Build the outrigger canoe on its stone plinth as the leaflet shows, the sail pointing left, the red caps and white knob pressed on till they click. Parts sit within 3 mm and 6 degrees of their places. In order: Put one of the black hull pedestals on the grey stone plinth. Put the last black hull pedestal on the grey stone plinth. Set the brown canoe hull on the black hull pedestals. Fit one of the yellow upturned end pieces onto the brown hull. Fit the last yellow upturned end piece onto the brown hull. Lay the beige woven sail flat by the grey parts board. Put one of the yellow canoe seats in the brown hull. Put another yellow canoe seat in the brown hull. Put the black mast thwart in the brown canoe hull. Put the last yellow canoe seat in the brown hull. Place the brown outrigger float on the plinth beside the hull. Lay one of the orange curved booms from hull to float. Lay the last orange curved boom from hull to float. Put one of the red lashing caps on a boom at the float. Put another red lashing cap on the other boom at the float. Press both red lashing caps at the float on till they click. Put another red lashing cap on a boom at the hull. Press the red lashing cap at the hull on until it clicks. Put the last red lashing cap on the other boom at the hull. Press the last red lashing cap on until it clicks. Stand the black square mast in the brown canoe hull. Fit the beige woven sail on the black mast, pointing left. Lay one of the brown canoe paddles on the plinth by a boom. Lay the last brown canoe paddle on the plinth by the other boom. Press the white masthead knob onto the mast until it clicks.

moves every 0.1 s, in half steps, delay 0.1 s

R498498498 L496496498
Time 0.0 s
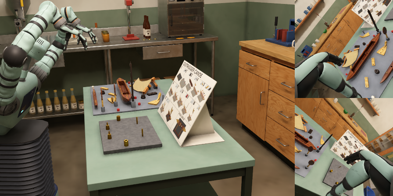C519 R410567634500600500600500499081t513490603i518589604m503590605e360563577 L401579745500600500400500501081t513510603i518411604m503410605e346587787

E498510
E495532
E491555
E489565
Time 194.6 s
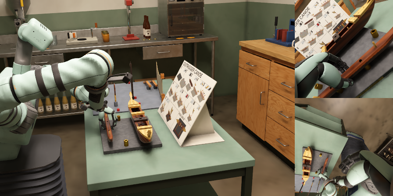C519 R464580482511520597459590486020t513523605i520555605m505556605e396564437 L450646578501600497403501476025t512480605i520442606m506441605e432596648

Lt501502500m500499500
L498494501
L498484501
L498470501t500497500i500501500
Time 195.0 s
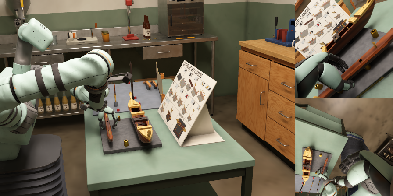C519 R464580482511520597459590486020t513523605i520555605m505556605e396564437 L450646578501600497403501476031t513483605i520439605m506439605e432596648

L497448503t500498500i500502500m500502500e497468503
L498430506e493456508
L498420512e487446515
L499414518e482444519
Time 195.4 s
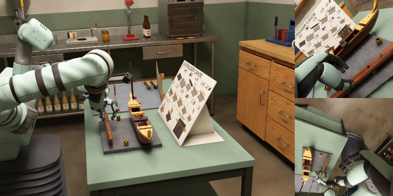C519 R464580482511520597459590486020t513523605i520555605m505556605e396565437 L450634579501600497403501476028t513481605i520441605m506441605e431588649

L501414525e476450524
L503416530502502501500e472454529
L502418536e469460532
L502424542e469472534
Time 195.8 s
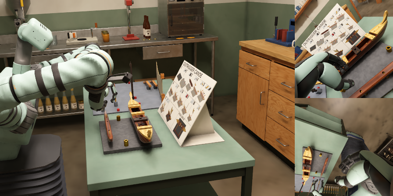C519 R464580482511520597459590486020t513523605i520555605m505556605e396564437 L450615585501600498403501477027t513481605i520441605m506441605e426576654

L504434543
L503448539
L501464532
L501482525
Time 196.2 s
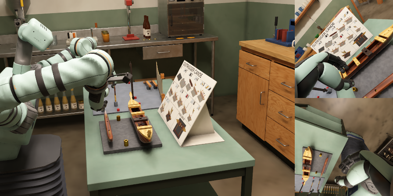C519 R464580482511520597459590486020t513523605i520555605m505556605e396565437 L451602593501600498403501477027t513481605i520441605m506441605e418570661

L499492516
L498496506
hold
hold
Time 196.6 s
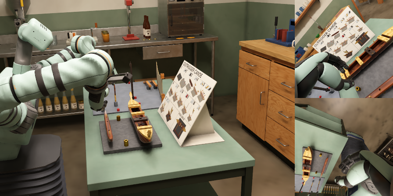C519 R464580482511520597459590486020t513523605i520555605m505556605e396565437 L452601596501600498403501477027t513481605i520441605m506441605e416569664

hold
hold
B500502500
B501508500
B502517500
